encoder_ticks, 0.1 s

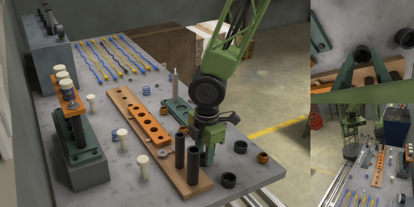R joints -4 46 116 -1 19 -41, 771 52 14, 0 0 -100, -71 70 0, 38. Torso joints 688. Base. Camera 660 679 600, 32 -79 -53, -94 -35 -4
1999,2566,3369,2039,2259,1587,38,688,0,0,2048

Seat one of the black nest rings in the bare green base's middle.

1999,2557,3370,2039,2267,1587,29,688,0,0,2048
